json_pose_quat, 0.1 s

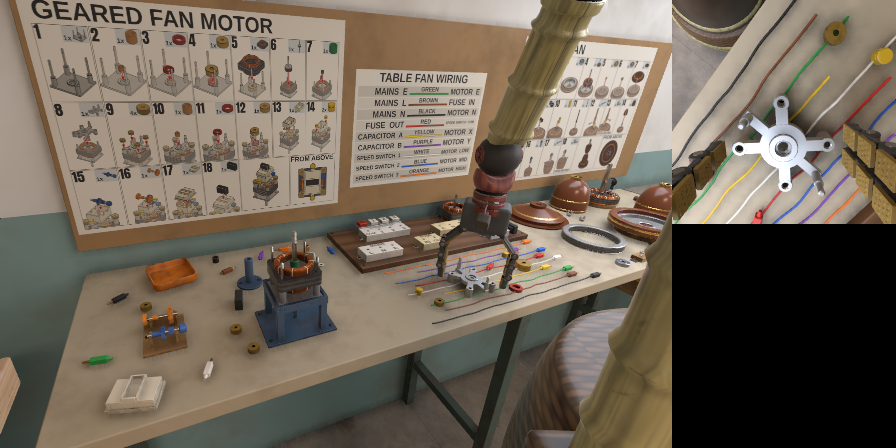R 540 52 24, 0 1 -100, 39 92 0, 118. Camera -174 368 459, 91 -1 -41, 1 -100 4
{"arm": {"position": [0.540, 0.052, 0.024], "rotation": [0.003, -0.200, -0.980, -0.002], "gripper": 0.118}}

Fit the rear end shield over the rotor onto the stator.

{"arm": {"position": [0.541, 0.052, 0.018], "rotation": [0.000, -0.200, -0.980, -0.003]}}
